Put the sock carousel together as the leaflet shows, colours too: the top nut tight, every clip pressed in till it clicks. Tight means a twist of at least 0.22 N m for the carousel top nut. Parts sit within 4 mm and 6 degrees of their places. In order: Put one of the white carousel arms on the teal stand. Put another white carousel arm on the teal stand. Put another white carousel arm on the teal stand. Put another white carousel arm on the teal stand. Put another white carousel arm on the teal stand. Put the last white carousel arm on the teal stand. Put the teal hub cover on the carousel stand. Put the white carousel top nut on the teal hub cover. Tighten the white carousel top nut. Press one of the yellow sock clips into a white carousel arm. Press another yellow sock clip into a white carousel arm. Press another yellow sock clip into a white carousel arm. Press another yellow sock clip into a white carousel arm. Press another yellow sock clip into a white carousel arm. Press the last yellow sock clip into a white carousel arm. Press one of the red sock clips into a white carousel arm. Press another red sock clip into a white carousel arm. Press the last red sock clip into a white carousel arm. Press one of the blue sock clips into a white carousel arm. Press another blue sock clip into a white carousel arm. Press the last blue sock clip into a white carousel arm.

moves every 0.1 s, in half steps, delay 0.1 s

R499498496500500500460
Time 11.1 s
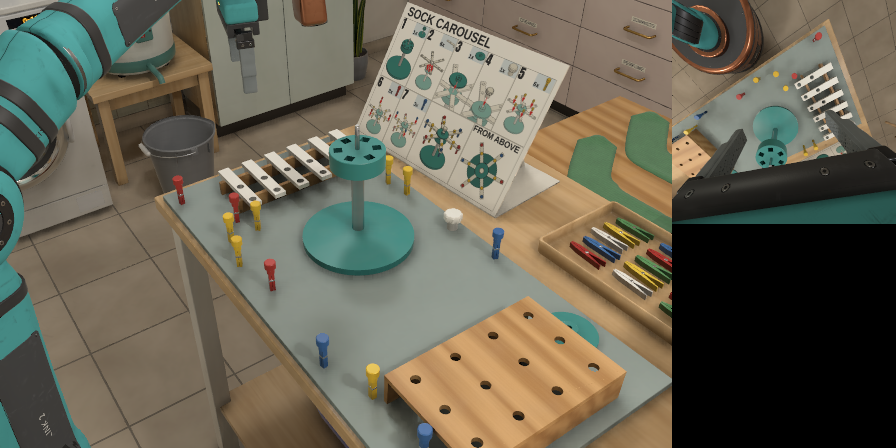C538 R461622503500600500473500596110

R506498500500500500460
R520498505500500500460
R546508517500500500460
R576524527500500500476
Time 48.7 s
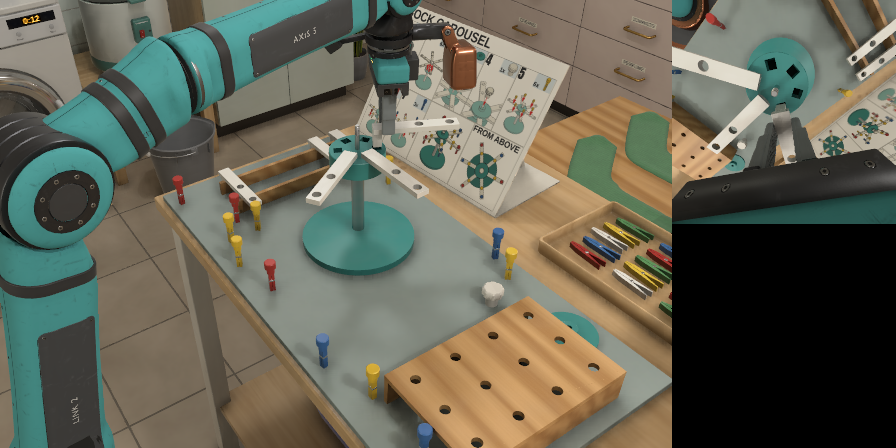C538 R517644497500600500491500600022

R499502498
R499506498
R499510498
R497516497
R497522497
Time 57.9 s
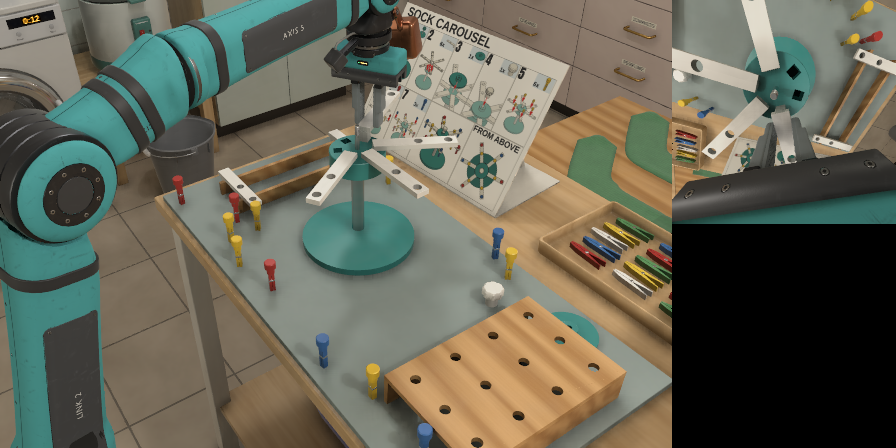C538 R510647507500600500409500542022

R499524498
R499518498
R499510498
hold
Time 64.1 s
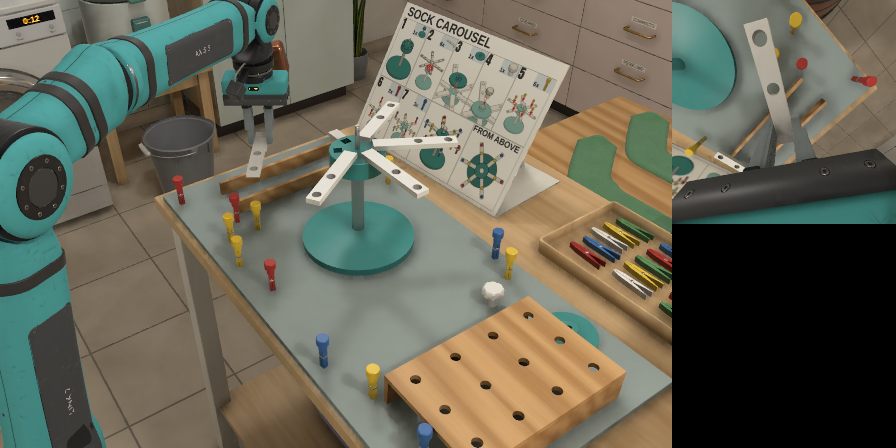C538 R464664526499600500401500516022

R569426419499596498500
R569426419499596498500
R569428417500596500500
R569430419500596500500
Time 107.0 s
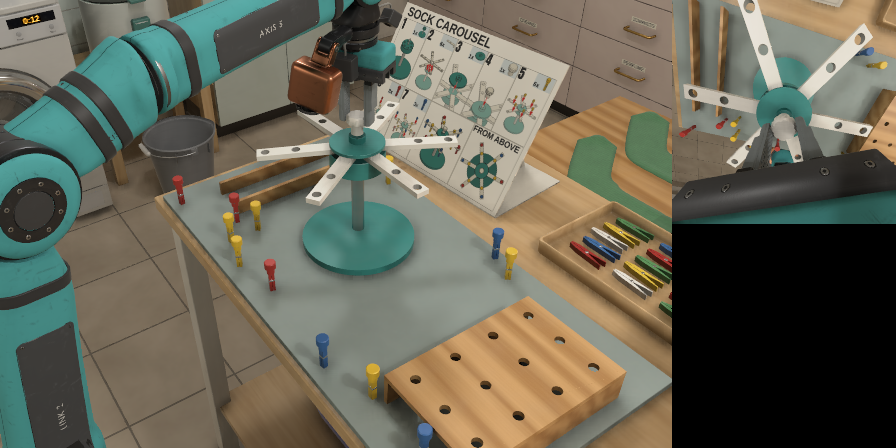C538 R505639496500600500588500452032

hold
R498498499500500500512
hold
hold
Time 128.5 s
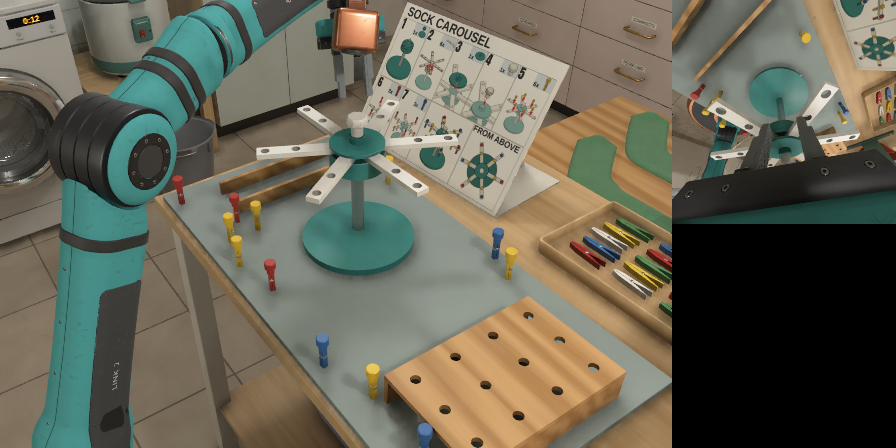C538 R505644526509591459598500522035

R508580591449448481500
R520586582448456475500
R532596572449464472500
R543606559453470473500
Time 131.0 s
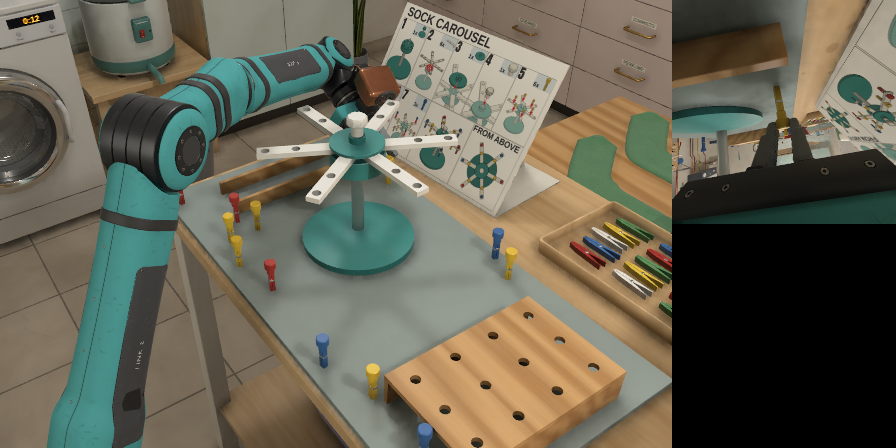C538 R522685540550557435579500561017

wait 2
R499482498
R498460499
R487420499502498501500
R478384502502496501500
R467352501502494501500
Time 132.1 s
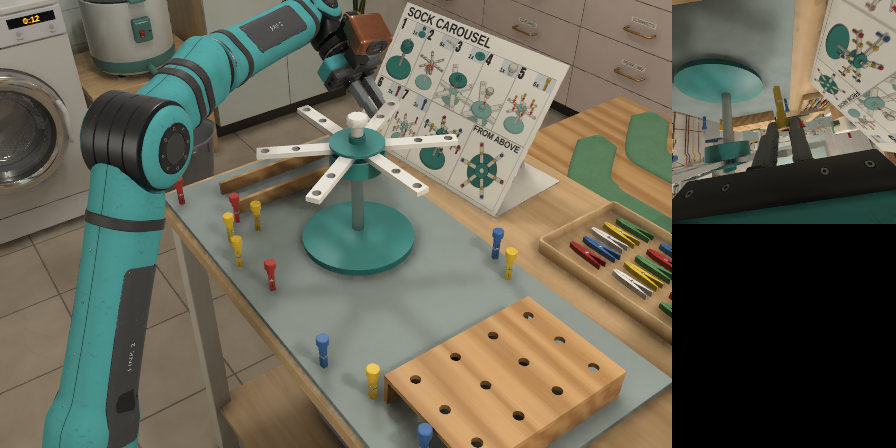C538 R516657540552560439576500565017

R489356406500490500500
R508394392497490497500
R520436395494492493500
R521480424494494493500
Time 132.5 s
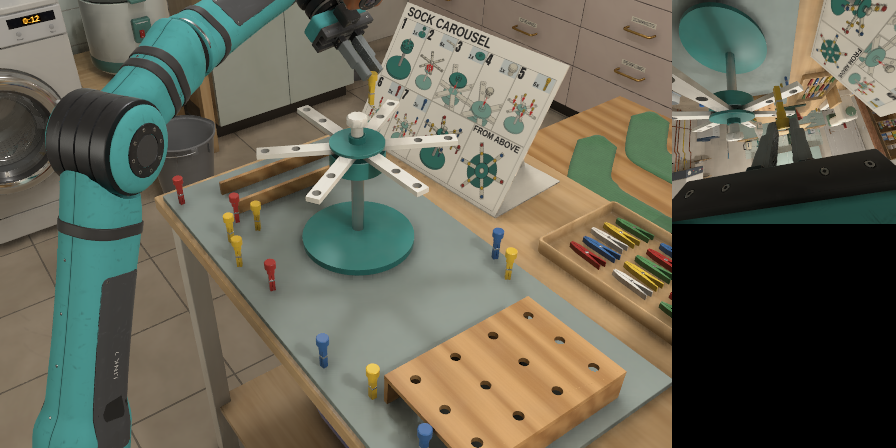C538 R514633526556560442572500569017

R515510455
R507518480
hold
hold
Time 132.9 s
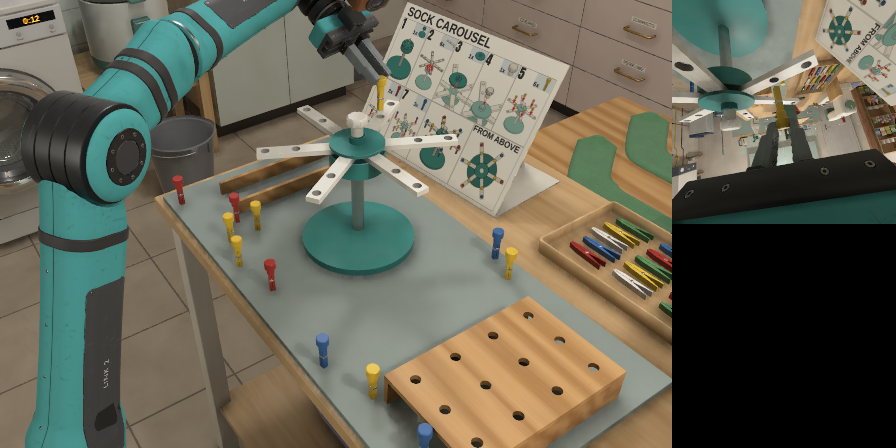C538 R516633519558557442571500571017

hold
hold
R496498501501500502500
R493500504503500503500
R493502504
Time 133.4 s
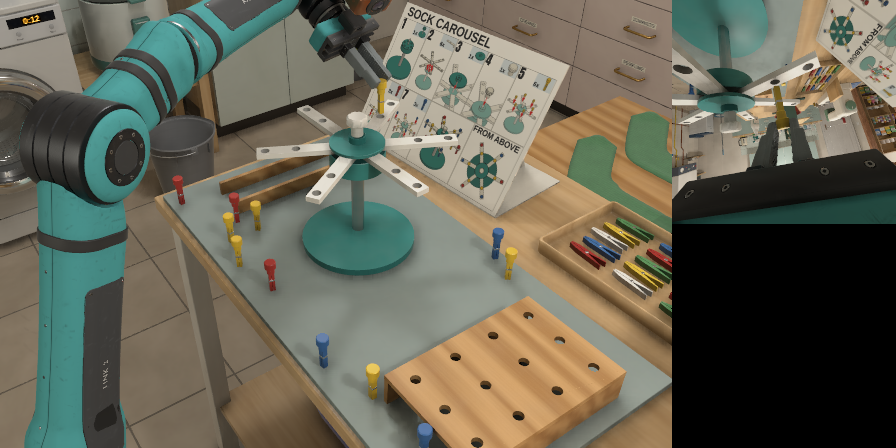C538 R516634518558557442571500571017

R494504502
R498508499
R499512498
R499514498
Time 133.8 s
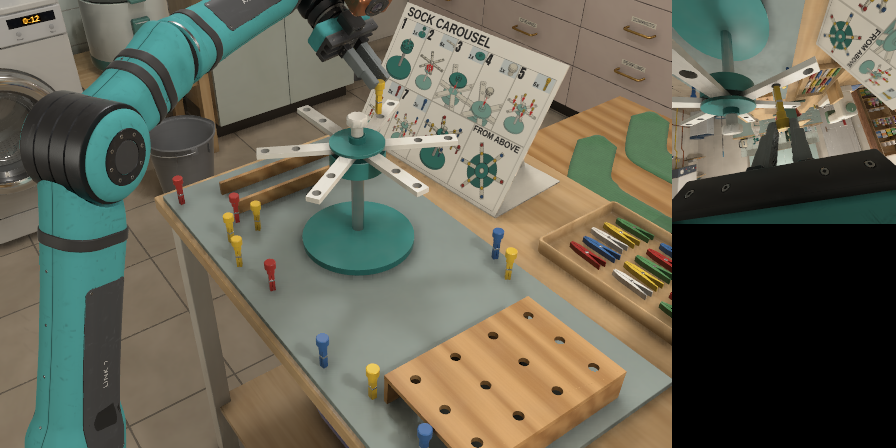C538 R516635519557559443571500571017

R499512498
R498512499
hold
hold
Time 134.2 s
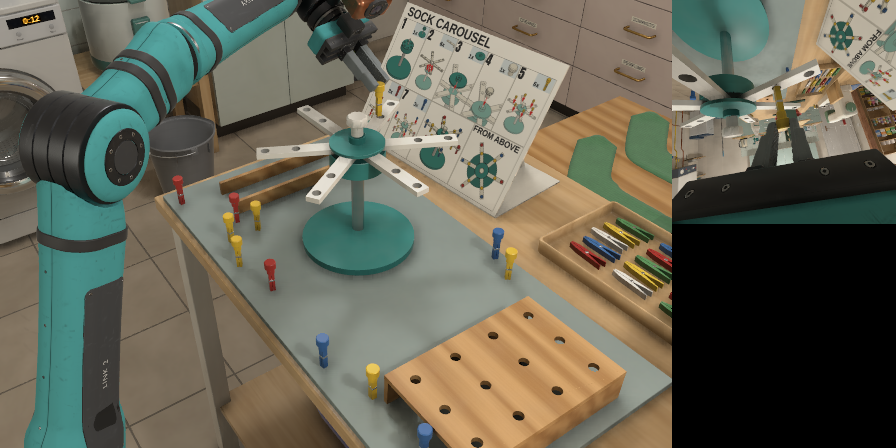C538 R516636519558558443571499571017

hold
R501500498
R501490498
R502486493501500502500
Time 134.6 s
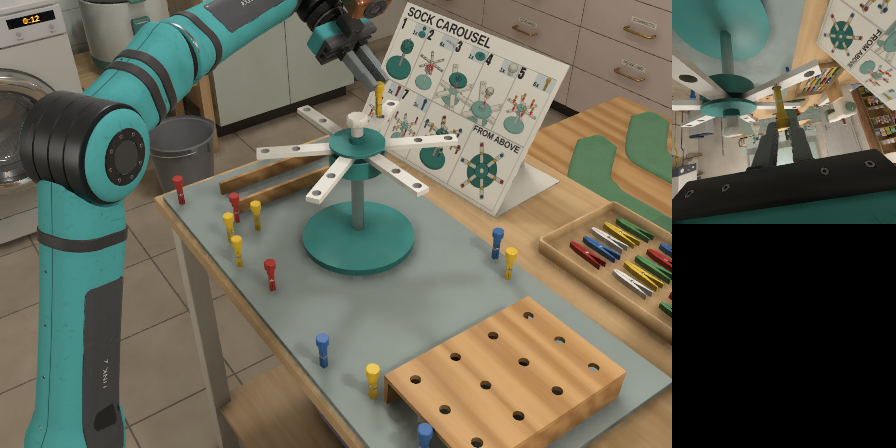C538 R516636519558558442571500571017

R503484489499500498500
hold
hold
hold
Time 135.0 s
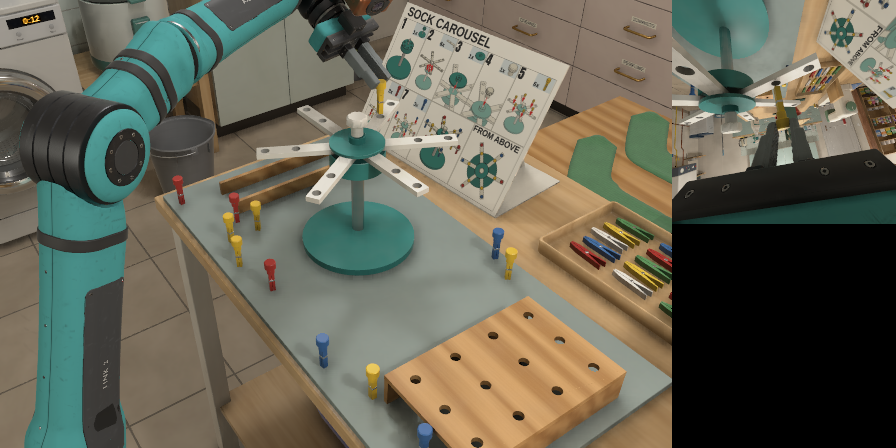C538 R516634518558558442571500571017

hold
R496496501
R495496503502500501500
R495500503
R496504501
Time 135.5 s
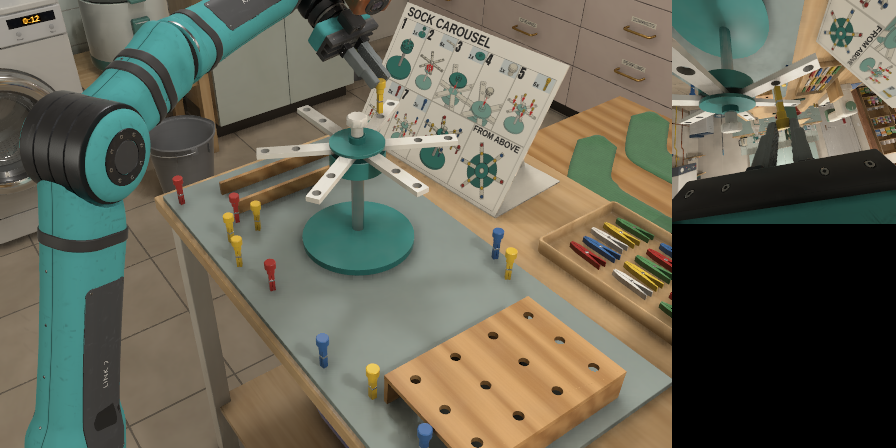C538 R516634519558558442571500571017

R498508499
R498512499
R499512498
R499512496
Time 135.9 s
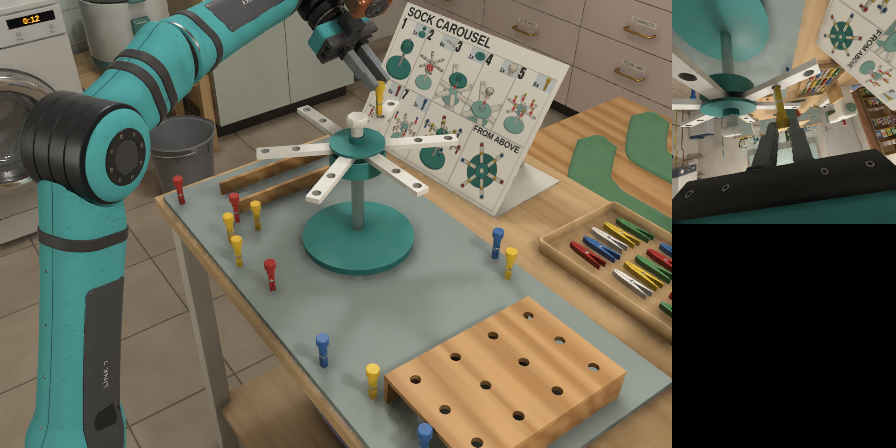C538 R516636519558558443571500571017

R499512496
hold
hold
hold
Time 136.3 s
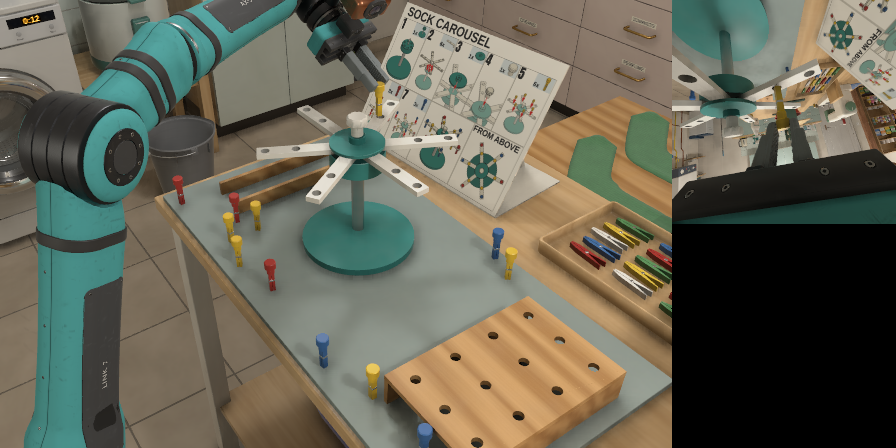C538 R516636519558557442571499571017

R499500498
R501490498
R503486495501500502500
R504484491
R501486489499500498500
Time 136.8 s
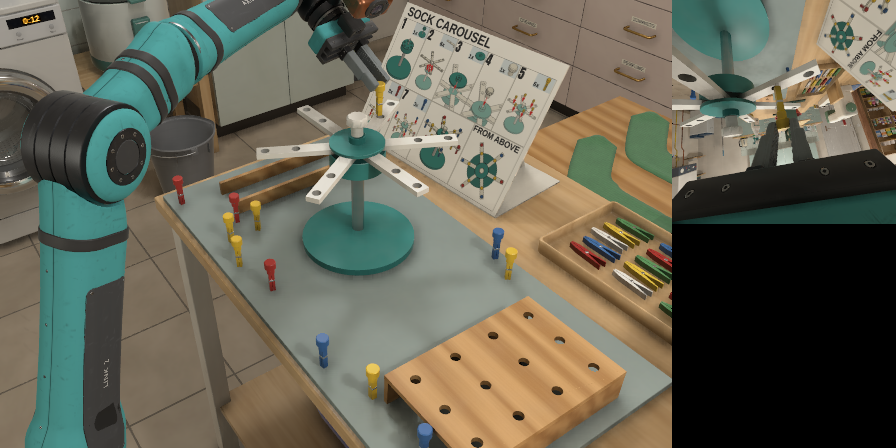C538 R516635519557558442571500571017

hold
hold
hold
R497506497498500499500
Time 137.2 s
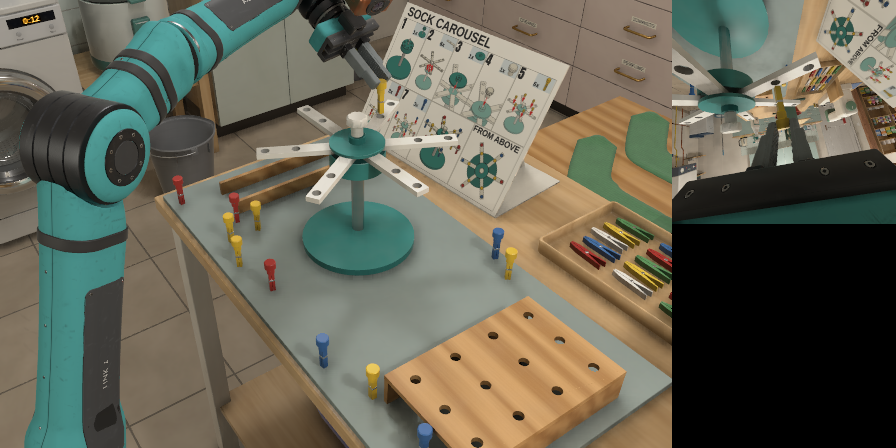C538 R516634518558558442571500571017

R497516497497500497500
R498520499
R498516499
R498510499
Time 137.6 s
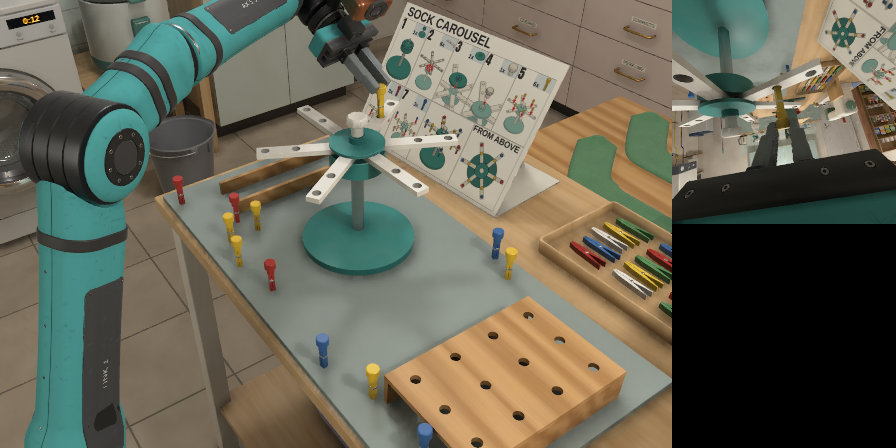C538 R516636518559556441571500571017

hold
hold
hold
hold
R499510496
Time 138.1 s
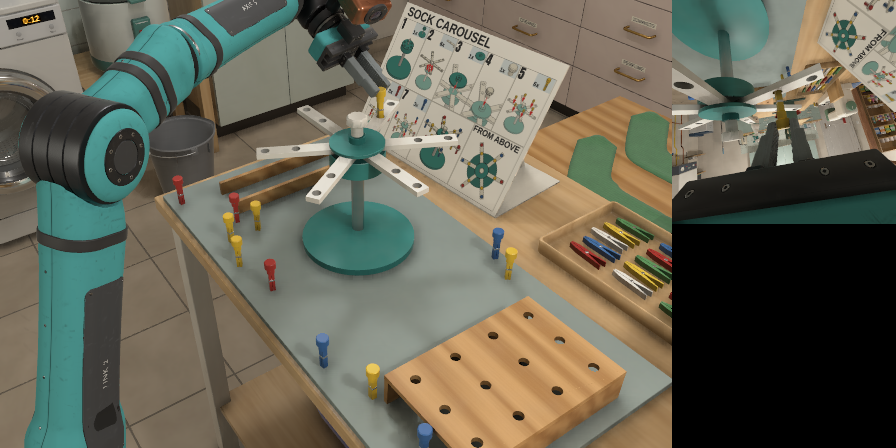C538 R516638518559556441571500571017

R499524498
R499538498
R499544498
R499540498
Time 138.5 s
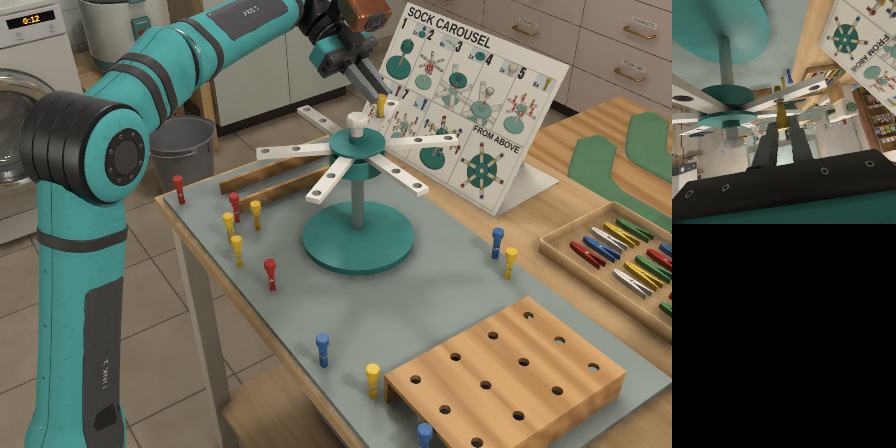C538 R516643519559556441571500571017

R499534498
R499522498
R499516496
R499512496
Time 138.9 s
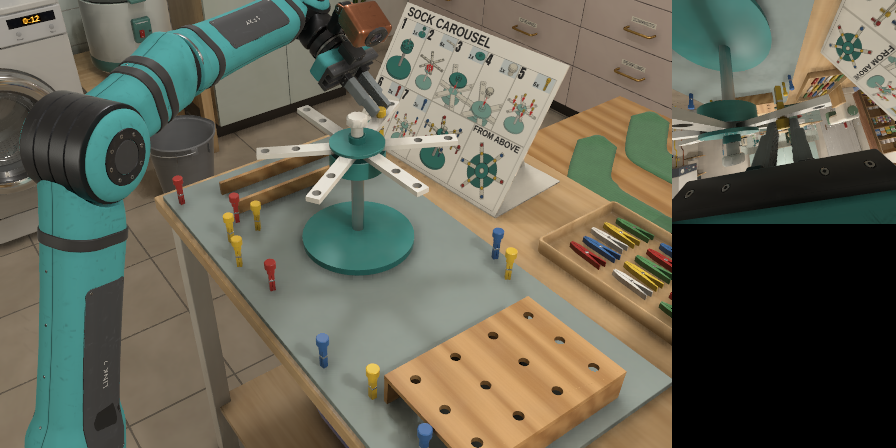C538 R516647519559556441571500571017

R501514496
hold
R501510496
R499504498
R499496498
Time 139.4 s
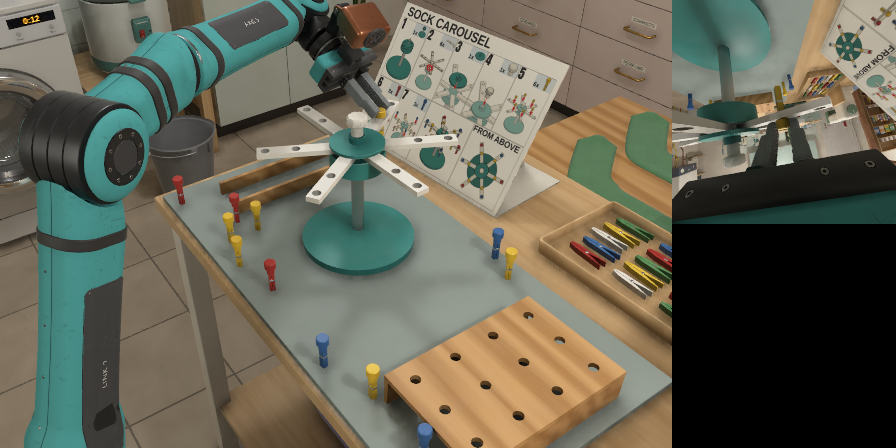C538 R516648519559555441571499571017

hold
hold
hold
R499494498502500499514
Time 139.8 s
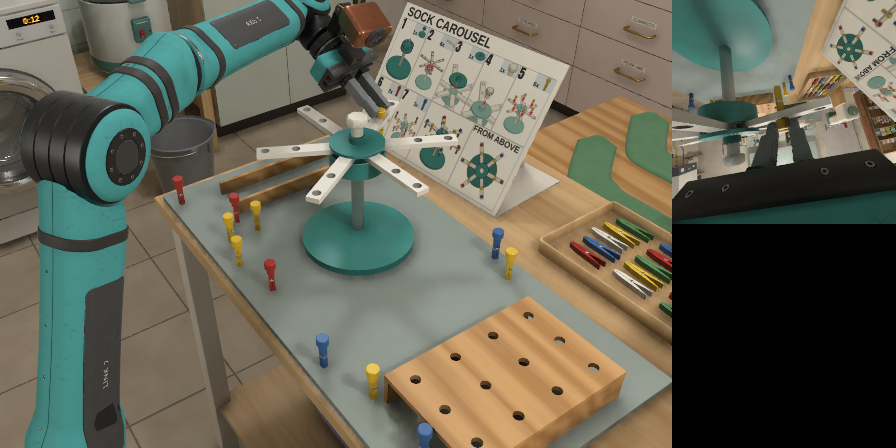C538 R516648519558556441571501571017

hold
hold
R497496497
R497494497
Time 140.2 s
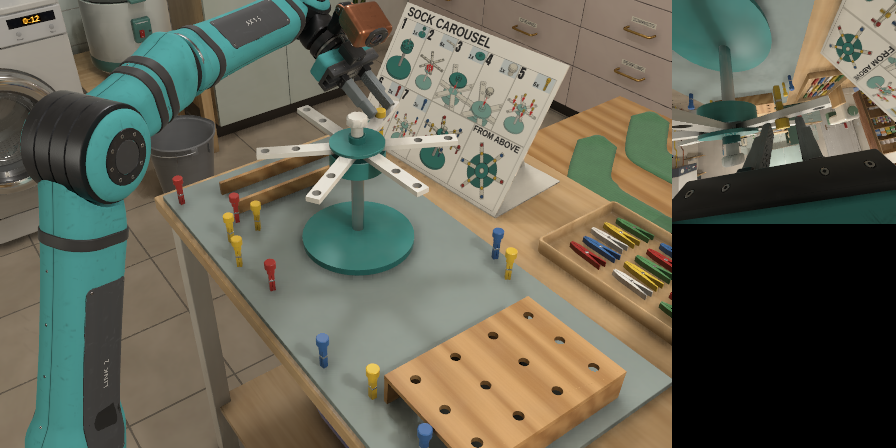C538 R516647519558556441571500571031

R492486502
R491472505
R498462499503500503500
R512458482508502508504
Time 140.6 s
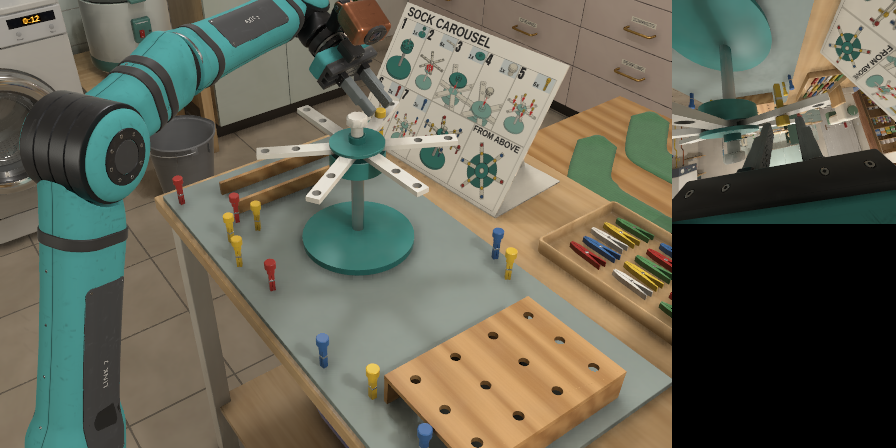C538 R516646519559556441571500571031

R541464454517504516500
R567474426525506524500
R591486405533506529500
R600494393535506532500
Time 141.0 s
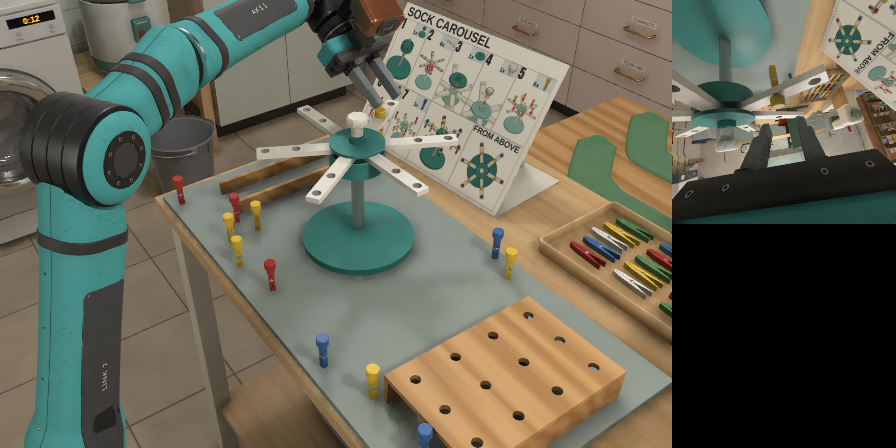C538 R521641514553564444572500569035

R605504389538506533500
R605514389538506533500
R603532391540504533500
R598548395540504533500
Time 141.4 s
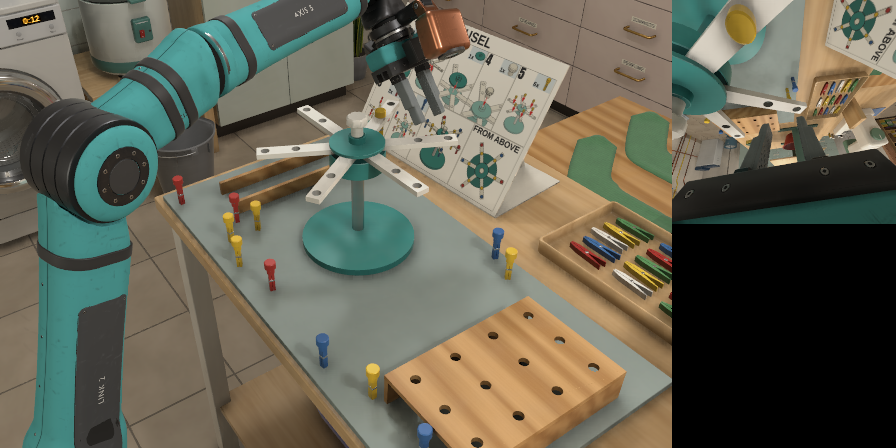C538 R537641498538582457574501567035

R591570401540502533500
R585588409540500533500
R581602416539498531500
R576610422537498531500
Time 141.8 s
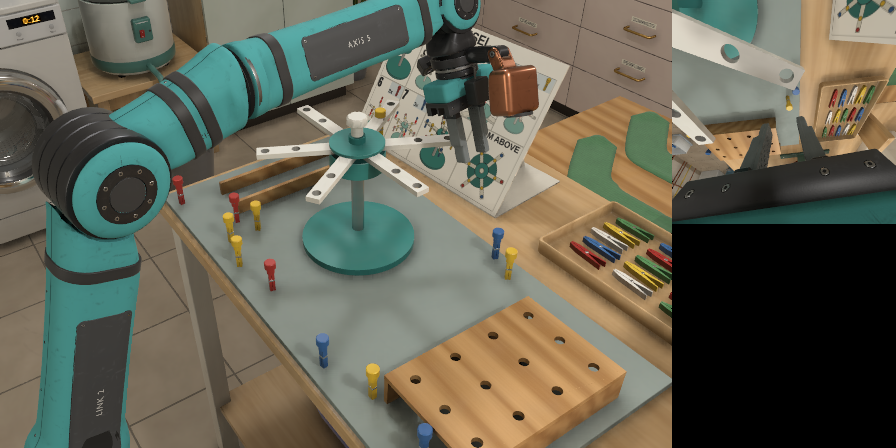C538 R552652482520595476575501566035

R568612428534498528500
R558608439529498523500
R538590457521498515500
R522568473511500510500
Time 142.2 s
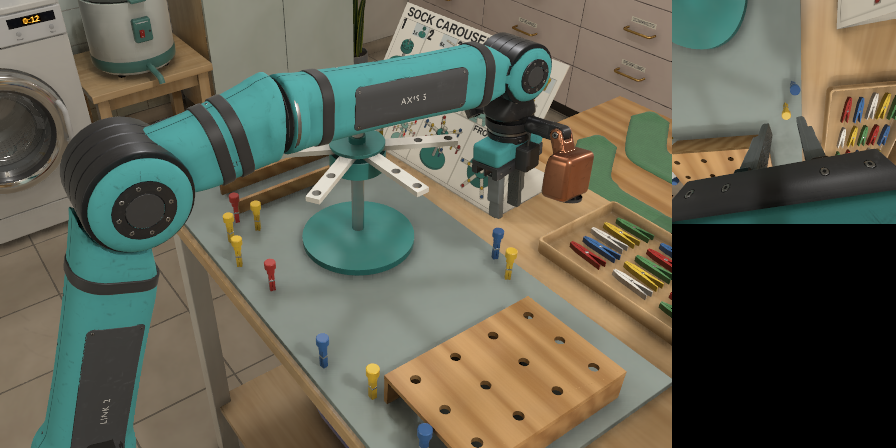C538 R564669471504600495574500567035

R507540488
hold
hold
hold
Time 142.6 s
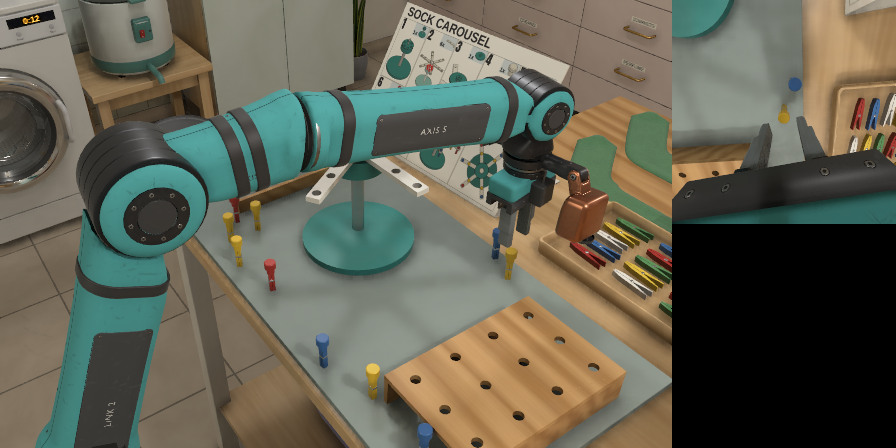C538 R567678468500600500574500567035

R499498498
hold
R499500498
R499514498
R499530496
